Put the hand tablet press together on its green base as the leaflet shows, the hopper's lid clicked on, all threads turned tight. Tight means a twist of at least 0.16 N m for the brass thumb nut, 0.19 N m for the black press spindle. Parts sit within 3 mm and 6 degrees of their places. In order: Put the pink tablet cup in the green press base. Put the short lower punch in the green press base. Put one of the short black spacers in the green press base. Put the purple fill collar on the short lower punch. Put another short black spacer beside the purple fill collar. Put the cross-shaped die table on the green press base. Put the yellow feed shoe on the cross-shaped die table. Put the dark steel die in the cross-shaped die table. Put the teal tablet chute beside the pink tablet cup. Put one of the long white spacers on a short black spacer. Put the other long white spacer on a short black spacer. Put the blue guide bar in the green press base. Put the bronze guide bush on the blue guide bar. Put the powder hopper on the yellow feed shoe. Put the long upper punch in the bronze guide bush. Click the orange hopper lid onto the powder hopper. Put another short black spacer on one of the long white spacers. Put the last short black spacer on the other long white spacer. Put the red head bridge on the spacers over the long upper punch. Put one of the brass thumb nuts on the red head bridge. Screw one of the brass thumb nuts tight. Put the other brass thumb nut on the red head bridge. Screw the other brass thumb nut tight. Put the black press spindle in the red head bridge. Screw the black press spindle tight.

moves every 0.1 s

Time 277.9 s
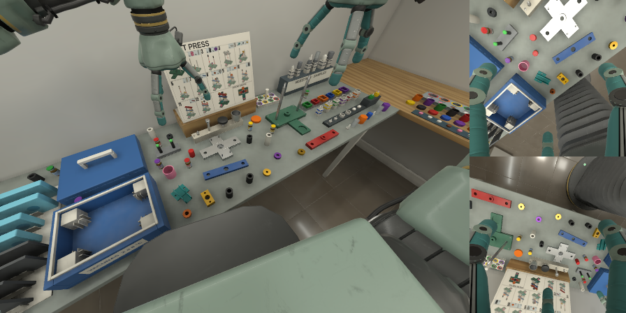C551 R552534344500600500405500469142t500418647i571541647m429541647e602490296 L462557343500600500595500531142t500582647i571459647m429459647e414512293

R499499498 L499499498
R499496498 L499497498
R499490498e498492503 L499491498e502493501
R499482498e498483503 L500482498e502484501
R499474498e498475502 L500473498e502476501
R500469498e496472501 L500468498e503473501
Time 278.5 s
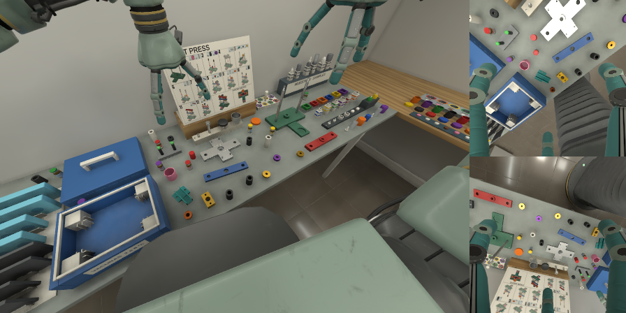C551 R552533344500600500405500469142t500418647i571541647m429541647e601489295 L462557343500600500595500531142t500582647i571459647m429459647e414511292

R500469498e496473501 L499469498e503473501
R499472498e497475503 L499473499e502476501
R499475499e498476503 L499476499e502477502
R499475499e498476503 L499476499e501478502
R499474499e498475503 L499475498e502476501
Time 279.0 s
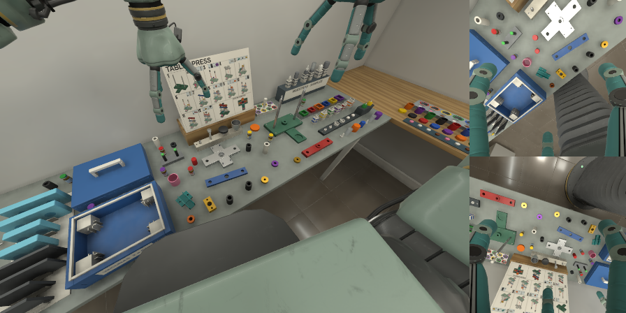C551 R552532344500600500405500469142t500418647i571541647m429541647e601489295 L462555344500600500595500531142t500582647i571459647m429459647e415511292

R499474498e498476503 L499475497e501477501
R499478498e500478504 L499479497e500479502
R499486497e501485505 L500486498e500487503
R499494498e500493504
L499499499
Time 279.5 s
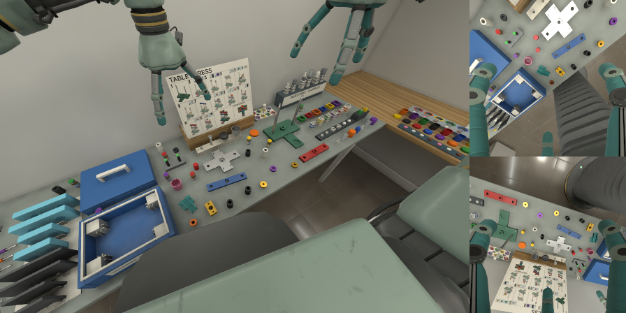C551 R552534344500600500405500469142t500418647i571541647m429541647e602490296 L462557343500600500595500531142t500582647i571459647m429459647e414512293

hold
hold
hold
hold
R500498498
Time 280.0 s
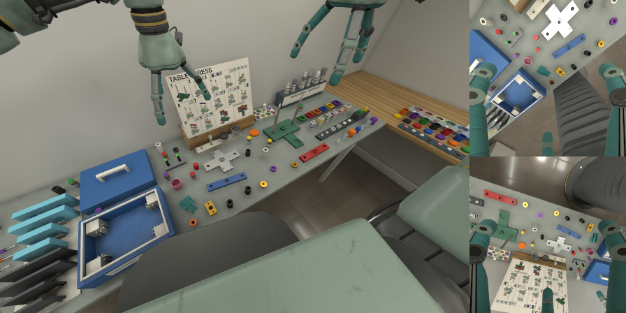C551 R552533344500600500405500469142t500418647i571541647m429541647e602490296 L462557343500600500595500531142t500582647i571459647m429459647e414512293

R502498498
R506498499501500501500
R511498499502501502500
R516498499503501503500
R521497498503501504500
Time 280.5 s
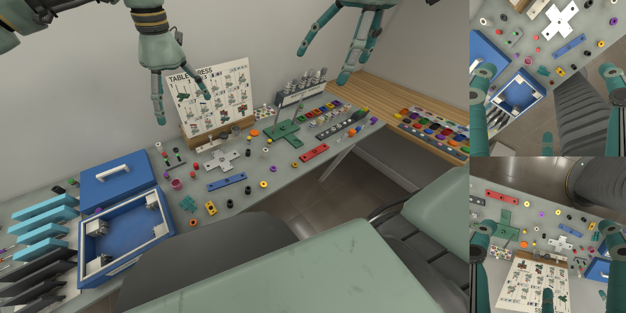C551 R557533345497600503405498470142t500418647i571541647m429541647e605491294 L462557343500600500595500531142t500582647i571459647m429459647e414512293

R525498498504501505500e520510488
R528500497504500506500e523513485
R530503497505500506500e525517484
R532506497505500507500e527523485
R532509497505499508500e529529485
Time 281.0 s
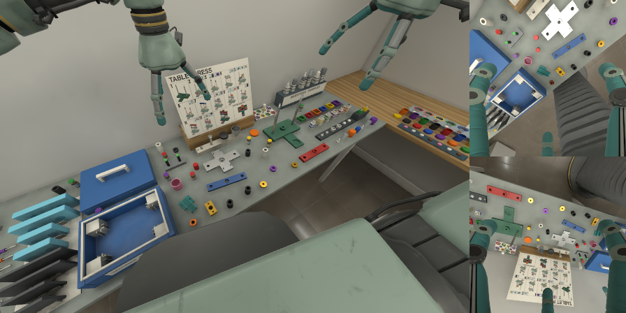C551 R571535345486599510405490470142t500418647i571541647m429541647e617499286 L462557343500600500595500531142t500582647i571459647m429459647e414512293

R532512498506498509500e529533485
R529517498506497510500e528539487
R525521499506495511500e526544490
R519525500506493511500e524549493
R511528503507492512500e520552498
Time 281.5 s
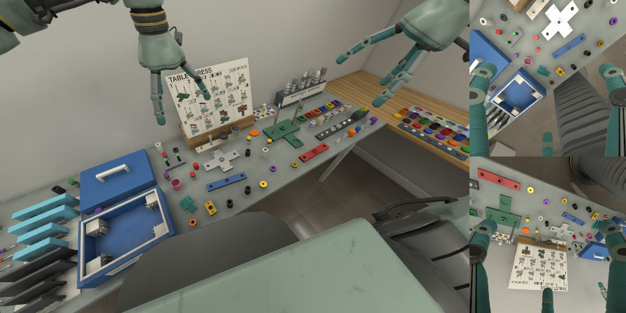C551 R582545345468593518411477461142t500418647i571541647m429541647e631519280 L461557343500600500595500531142t500582647i571459647m429459647e414512293

R503530505508491512500e515554503
R493531507507489511500
R485532509506489510500
R477532509504489509500e497551520
R471531508502491508500e492546524 L499499498e502500501
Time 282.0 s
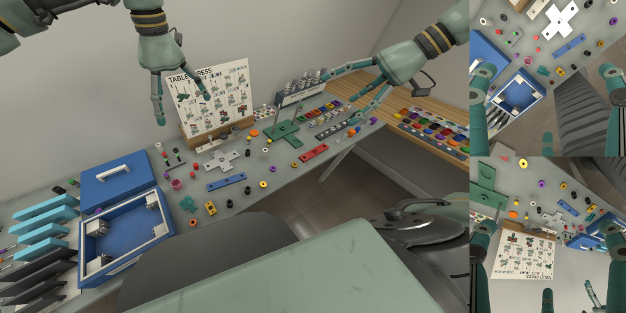C551 R576561350449584519424466444142t500418647i571541647m429541647e634546285 L461558343500600500595500531142t500582647i571459647m429459647e413513293

R466530506499493505500e488537526 Le503501501
R463530503495495502500e484531530
R463528500491498499500e482524531
R464525498489501496500e480517532
R467523497489503494500e480511530
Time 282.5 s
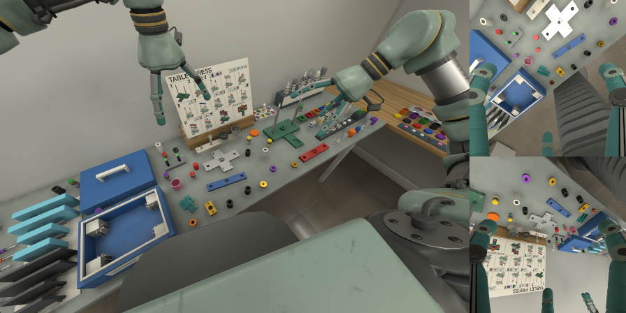C551 R560574351448585507427460445142t500418647i571541647m429541647e628559297 L461557343500600500595500531142t500582647i571459647m429459647e414512293

R469521495489503492500e480506529
R471519494490503491500e480503527
R473516494492503489500e479499527
R474512495493504488500e478494527
R477510495495504488500e479491525
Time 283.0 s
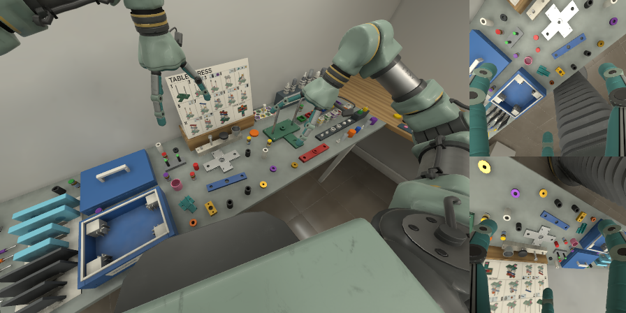C551 R548583350463593496418465455142t500418647i571541647m429541647e619560310 L462558343500600500595500531142t500582647i571459647m429459647e414512293

R479508495496504488500e480489523
R483507495498504488500e480489521
R485504496499504488500e480487520
R488503496500504488500e482486517
R490501496500504488500e483485516
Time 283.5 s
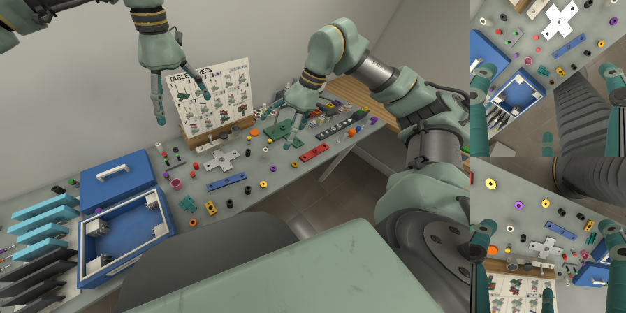C551 R541586348481598495410481462142t500418647i571541647m429541647e611554319 L462557343500600500595500531142t500582647i571459647m429459647e414512292

R492500497501504489500e485485514
R494500498502504490500e486488511
R496499498502504492500e489487508
R497498498502503493500
R498498498502503494500
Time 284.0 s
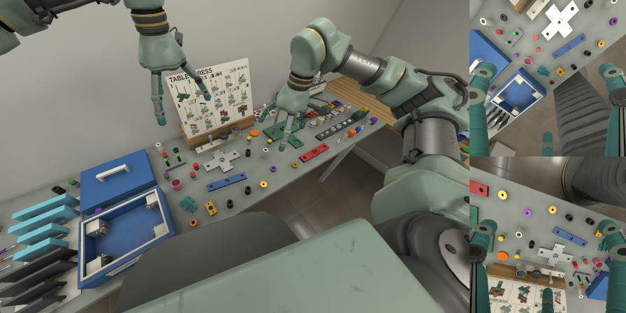C551 R540587348496600499406495467142t500418647i571541647m429541647e605547323 L462557343500600500595500531142t500582647i571459647m429459647e414512293

R498498498502502495500
R498498499
R499499499501501498500
hold
R499498498500500499500
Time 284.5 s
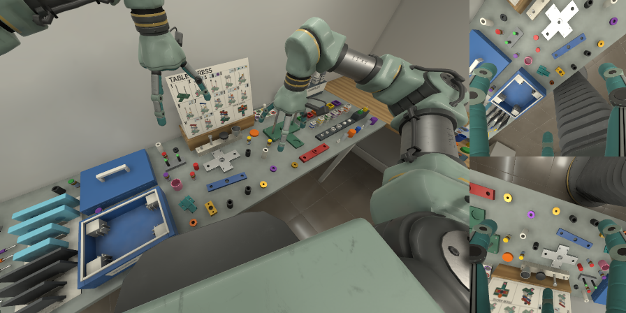C551 R539587348500600500405500469142t500418647i571541647m429541647e603546324 L462557343500600500595500531142t500582647i571459647m429459647e414512293

R499498498
hold
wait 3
R499497497
hold
hold
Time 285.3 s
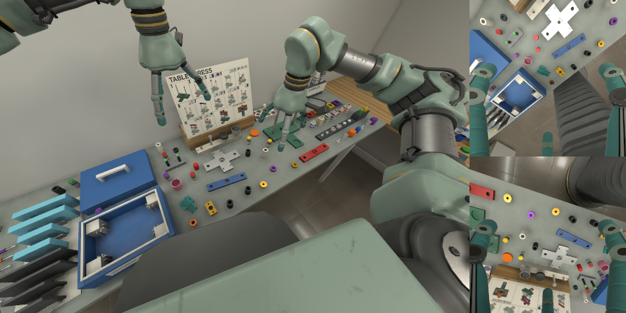C551 R539586348500600500405500469142t500418647i571541647m429541647e603545325 L462557343500600500595500531142t500582647i571459647m429459647e414512293

hold
R508499497500499500500 L491498489
R520501495t500501500i499500500m501500500 L482498479
R535505490500498500500t500504501i494497502m506497502 L471497467
R543509485500496500500t500503500i498499500m503498500 L464498459
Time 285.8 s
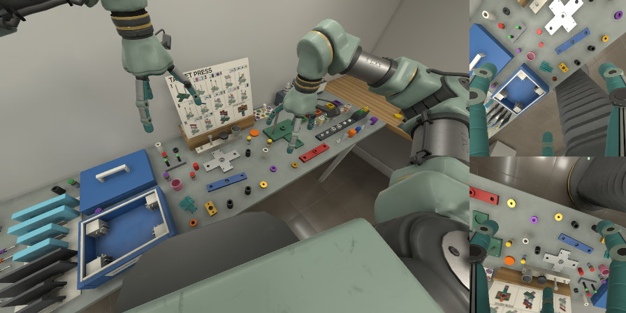C551 R548588346500600500406500467142t500421647i568539648m432539648e609546320 L455557335500600500595500531142t500582647i571459647m429459647e406512288

R543517478500495500500t500504501i495497502m505497502 L459498454
R535524472500495500500t500511503i487492504m513492504 L457499453
R518532468500495500500t500503499i498499499m501499499 L456499454
R501536467500495500500t500501498 L456499454
R483539467500494499500t500499498i504502497m496502497e499511502 L455499454
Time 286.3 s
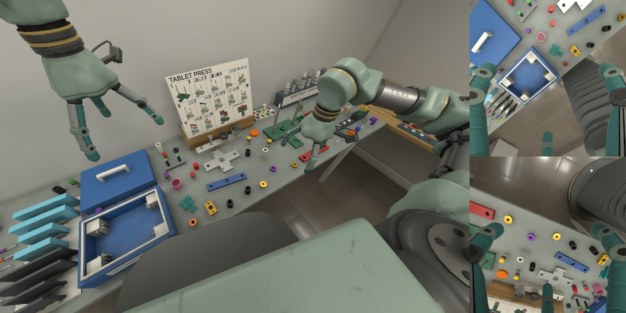C551 R558602333500600500409500459130t500426647i563537648m437536648e622551307 L434557315500600500595500531142t500582647i571459647m429459647e384513272

R471539469500494499500t500502499i500500498m500500498e487514515 L455499454
R461536473500493500500t500505500i498498499m502499499 L456499454
R456534476500493501500t500506500i497498500m503498500 L456498453
R452531480500493500500t500504500i496498500m504498500 L457499453
R450529482500493500500t500506500i496498500m504498500 L457499453
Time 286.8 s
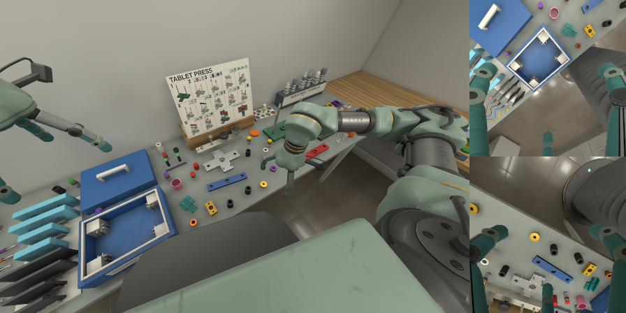C551 R540619322500600500414500449120t500433647i560534647m440534647e612560318 L414557293500600500595500531142t500582647i571459647m429459647e368516247

R447527486500493500500t500501500i496498500m504498500 L459498455
R446526488500493500500t500504500i496498500m507496500 L461498458
R445524491500492501500t500507500i496498500m504498500 L469499466
R445522493500492501500t500509500i493496500m507496500 L478499474
R444521496500492501500t500507500i496497500m504498500 L489499486
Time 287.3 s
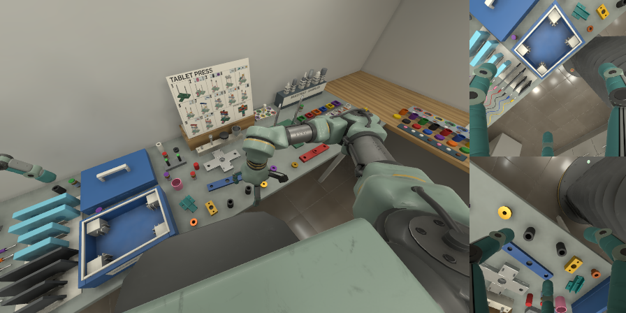C551 R514631318500600500421500439103t500443647i552530647m448530647e586573333 L399557277500600500595499531142t500582647i571459647m429459647e361522225

R444520499500493500500t500506500i493496500m504498500 L497498494
R444518501500493500500t500505500i496497500m504498500
R443517503501493501500t500505500i493496500m508496500
R443515505501492501500t500505500m504497500
R443514507501492501500t500506500i496498500m504497500
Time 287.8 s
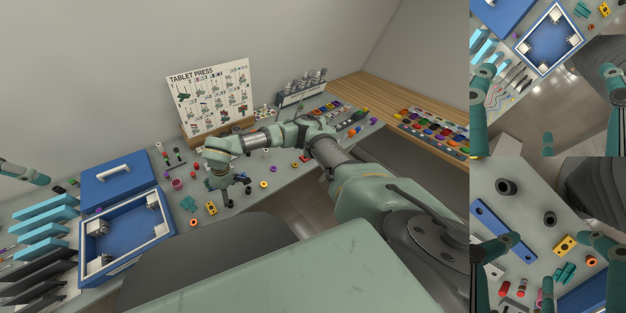C551 R487640319501600500429500429086t500451647i545526647m455526647e557580337 L398557277500600500595500531142t500582647i571459647m429459647e361522222

R443512509500493501500t500504500i496498500m504497500
R443511512500493501500t500504500i496498500m508496500
R444509514500494501500t500505500i496498500m504498500
R444508517501494501500t500505500i493496500m504498500
R443506520501494501500t500505500i496497500m504497500
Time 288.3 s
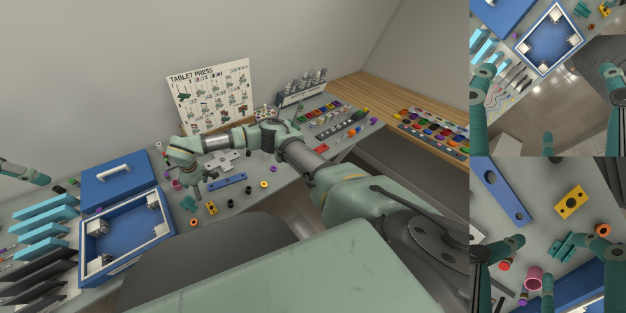C551 R459645326500600500437500422071t500458647i538522647m461522647e532581334 L399557277500600500595500531142t500582647i571459647m429459647e361522223

R444505522501494500500t500505500i496497500
R446503524500495501500t500504500i496498500m504497500
R450502524500496501500i495498500m505498500
R461500521501497501500t500503499i497498499m503498499
R474499515501498501500t500508498i492495498m509495498
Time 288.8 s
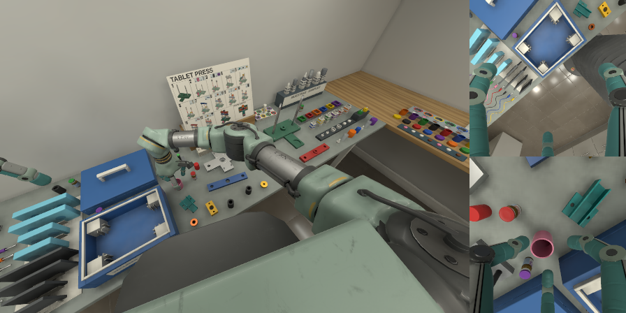C551 R436647337501600500443500418058t500464646i533519646m467519646e507578325 L399557277500600500595500531142t500582647i571459647m429459647e362522223

R488498509501499501500t500500501i499499500m501500500
Rt500498501
Rm497502501
hold
L501499499
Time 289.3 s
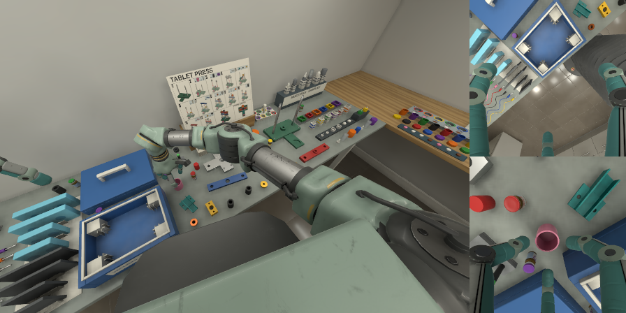C551 R434647339500600500443500418058t500463647i532518646m468519647e502577323 L399557277500600500595500531142t500582647i571459647m429459647e362522223

R501499498
hold
R502499499 L502498499
L503497498
hold
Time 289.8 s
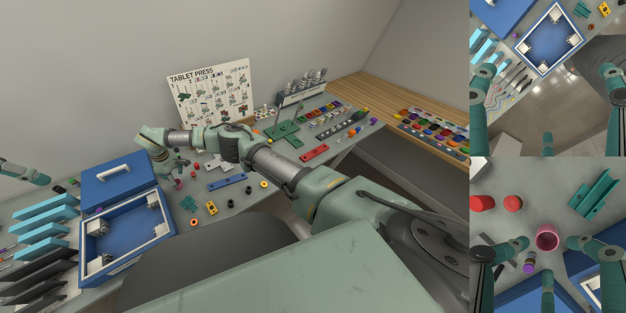C551 R434647339500600500443500418058t500463647i532518646m468519647e503577323 L399556276500600500595500531142t500582647i571459647m429459647e362522223

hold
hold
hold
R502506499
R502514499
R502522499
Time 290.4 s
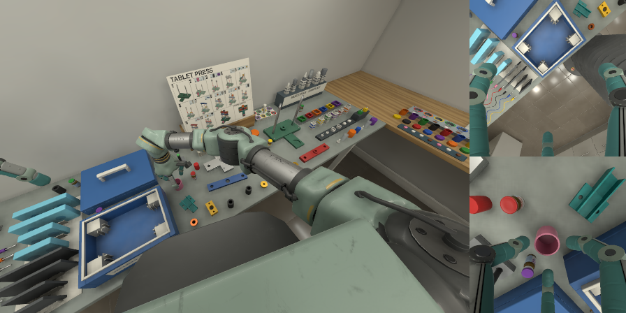C551 R434651339500600500443500418058t500463647i532518646m468519647e502579322 L399556276500600500595500531142t500582647i571459647m429459647e362522223

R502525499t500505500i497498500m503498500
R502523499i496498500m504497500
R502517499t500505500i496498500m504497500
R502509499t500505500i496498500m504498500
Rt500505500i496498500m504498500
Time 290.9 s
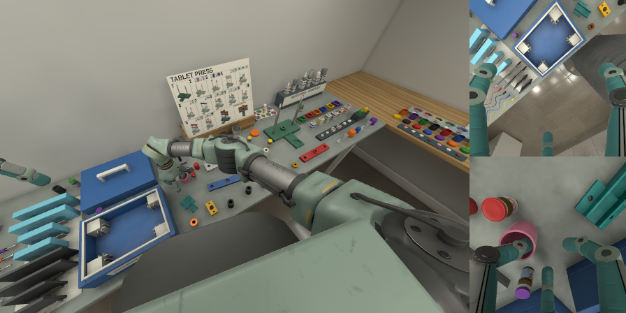C551 R434660339500600500443500418046t500470647i527516646m473516647e500584319 L399556276500600500595500531142t500582647i571459647m429459647e362522223

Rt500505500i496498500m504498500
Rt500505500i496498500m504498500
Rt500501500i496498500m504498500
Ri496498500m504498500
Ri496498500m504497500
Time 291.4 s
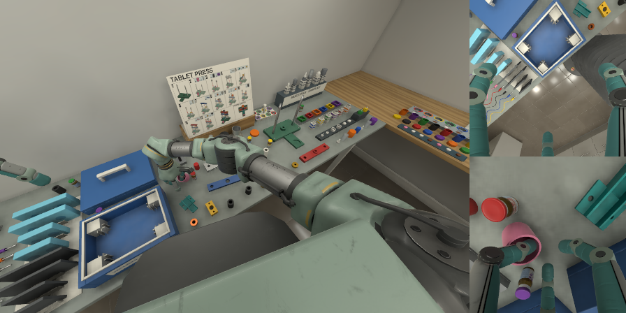C551 R434660339500600500443500418035t500473647i521513646m479513647e500584319 L399556276500600500595500531142t500582647i571459647m429459647e362522223

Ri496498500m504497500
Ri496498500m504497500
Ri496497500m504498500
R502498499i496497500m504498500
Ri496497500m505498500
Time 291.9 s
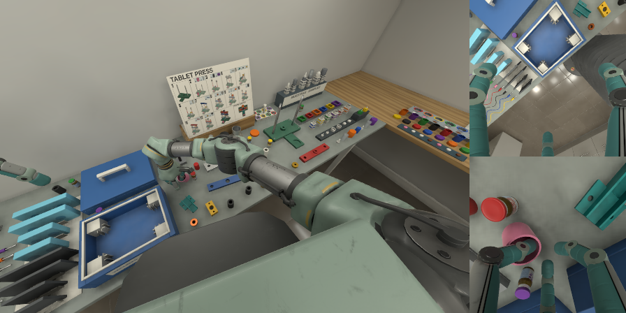C551 R434660339500600500443500418026t500473647i516509647m484509647e500584319 L399556276500600500595500531142t500582647i571459647m429459647e362522223

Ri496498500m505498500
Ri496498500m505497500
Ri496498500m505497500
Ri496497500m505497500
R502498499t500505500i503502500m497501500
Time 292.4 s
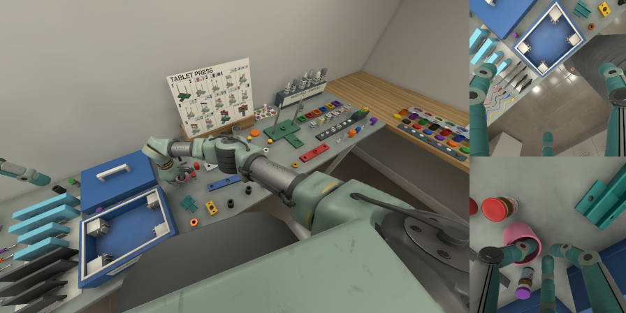C551 R434660339500600500443500418016t500474647i510506647m491505647e500584319 L399556276500600500595500531142t500582647i571459647m429459647e362522223

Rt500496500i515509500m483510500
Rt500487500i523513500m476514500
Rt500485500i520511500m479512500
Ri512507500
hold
